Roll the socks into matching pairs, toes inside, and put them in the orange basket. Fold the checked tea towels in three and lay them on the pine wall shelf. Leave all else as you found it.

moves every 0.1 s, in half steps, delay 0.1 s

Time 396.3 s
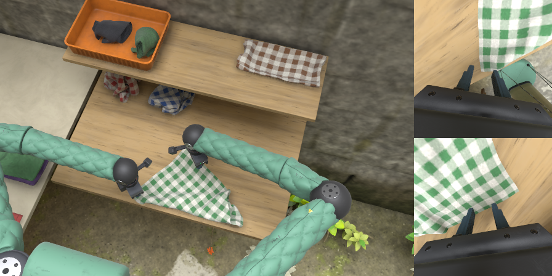C563 R496913441501600503457497590039e593822366 L441913412502600509551507414041e318842430

R457528572498468501500 L514508506490472501500
R466524561498474501500e441522554 L514506506492476500500
R477518541500482500500 L509504503494484500500e507512504
R487506521500490500500 Le507500504
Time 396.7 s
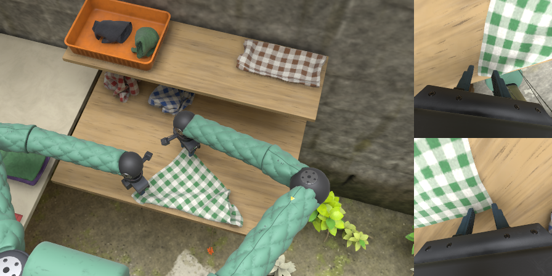C563 R487919456500600500438500579039e581827378 L443915414500600501567501425041e320845431

L503496497500498500500
hold
hold
hold
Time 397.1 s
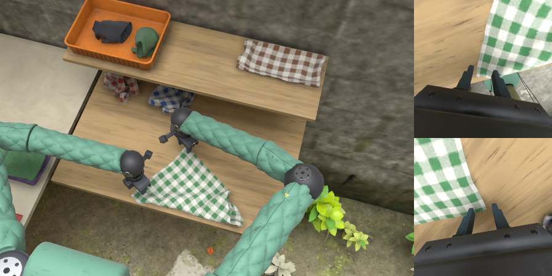C563 R486920459500600500435500576039e578827380 L444916414500600500569500428041e321845432

hold
R503500497
L503498497
R505498496
